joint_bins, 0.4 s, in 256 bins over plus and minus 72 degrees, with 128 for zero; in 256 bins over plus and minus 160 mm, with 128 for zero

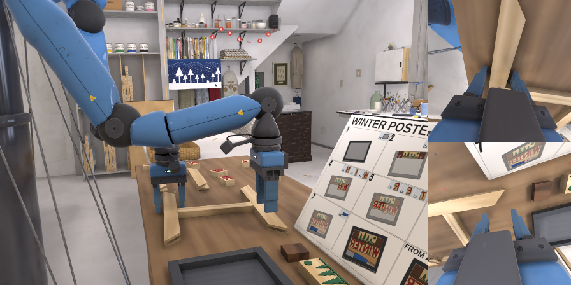R joints 3 24 79 0 -103 -9, 579 -241 77, 0 0 -100, 10 -100 0, 50. L joints -47 5 95 0 -100 142, 345 -67 15, 0 0 -100, 100 10 0, 56. Torso joints 716. Base. Camera 427 -964 339, 5 99 -16, 100 -6 -3

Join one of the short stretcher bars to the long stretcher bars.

127 127 129 128 128 131 157 129 128 138 128 119 127 151 128 128 128 128
